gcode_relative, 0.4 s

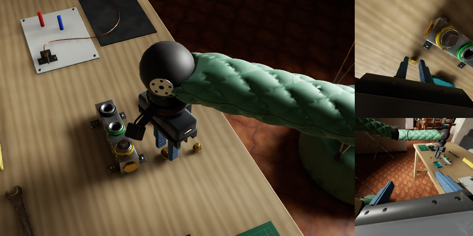R 627 -167 260, 10 92 -38, 97 0 26, 110. L 950 351 26, 0 0 -100, 42 -91 0, 28. Camera 1066 825 693, -18 -62 -76, -97 25 2

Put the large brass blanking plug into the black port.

T2 G91 G1 X0.1 Y0.0 Z0.5 A0.0 B0.0 C0.0 S0.0
